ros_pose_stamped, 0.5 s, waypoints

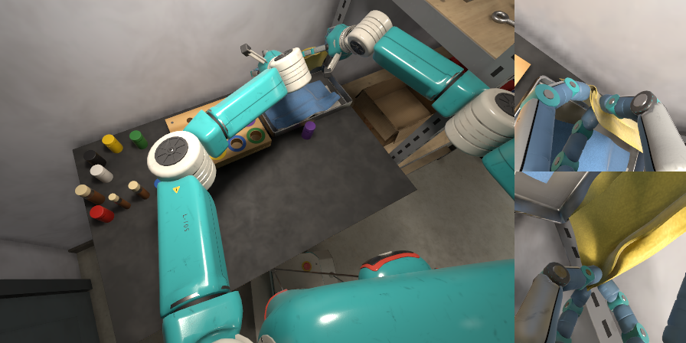R 765 -74 136, 71 4 -70, 68 22 70, 0, tips 0 -7 120, 101 0 103, 0 6 119, -22 0 123. L 697 123 131, 75 9 -65, 62 22 75, 0, tips 0 7 120, 21 0 123, 0 -6 119, -98 0 106. Base. Camera 157 236 642, 40 -8 -91, -12 -99 4
right_pose: {position: {x: 0.7654, y: -0.0744, z: 0.1361}, orientation: {x: 0.567, y: 0.727, z: 0.257, w: 0.290}}
right_gripper: {position: 0.0000}
right_thumb: {thumb_x: 0.0000, thumb_y: -0.0074, thumb_z: 0.1203}
right_index: {index_x: 0.1013, index_y: 0.0000, index_z: 0.1034}
right_middle: {middle_x: 0.0000, middle_y: 0.0060, middle_z: 0.1192}
right_ring: {ring_x: -0.0220, ring_y: 0.0000, ring_z: 0.1235}
left_pose: {position: {x: 0.6973, y: 0.1233, z: 0.1311}, orientation: {x: 0.553, y: 0.721, z: 0.291, w: 0.299}}
left_gripper: {position: 0.0000}
left_thumb: {thumb_x: 0.0000, thumb_y: 0.0072, thumb_z: 0.1202}
left_index: {index_x: 0.0214, index_y: 0.0000, index_z: 0.1232}
left_middle: {middle_x: 0.0000, middle_y: -0.0061, middle_z: 0.1192}
left_ring: {ring_x: -0.0983, ring_y: 0.0000, ring_z: 0.1062}
base: {forward: 0.0000, left: 0.0000, turn_left: 0.000}

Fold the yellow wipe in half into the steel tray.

right_pose: {position: {x: 0.7679, y: -0.0743, z: 0.1295}, orientation: {x: 0.564, y: 0.724, z: 0.264, w: 0.297}}
right_thumb: {thumb_x: 0.0000, thumb_y: -0.0002, thumb_z: 0.1161}
right_index: {index_x: 0.1014, index_y: 0.0000, index_z: 0.1034}
right_middle: {middle_x: 0.0000, middle_y: -0.0035, middle_z: 0.1135}
right_ring: {ring_x: -0.0219, ring_y: 0.0000, ring_z: 0.1235}
left_pose: {position: {x: 0.7000, y: 0.1239, z: 0.1244}, orientation: {x: 0.553, y: 0.721, z: 0.291, w: 0.299}}
left_thumb: {thumb_x: 0.0000, thumb_y: 0.0004, thumb_z: 0.1161}
left_index: {index_x: 0.0226, index_y: 0.0000, index_z: 0.1244}
left_middle: {middle_x: 0.0000, middle_y: 0.0036, middle_z: 0.1133}
left_ring: {ring_x: -0.0978, ring_y: 0.0000, ring_z: 0.1067}
base: {forward: 0.0000, left: 0.0000, turn_left: -0.001}
